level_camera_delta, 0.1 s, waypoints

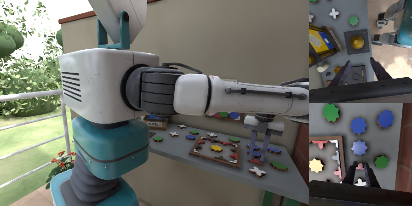R 453 357 577, 0 100 0, 77 0 -64, 28. L -150 200 851, 0 100 0, -48 0 -88, 70. Base. Camera 390, 0 22 98, 100 -2 0

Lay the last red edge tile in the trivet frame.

R500515499500500500472 L501500500500500500500 B500500500
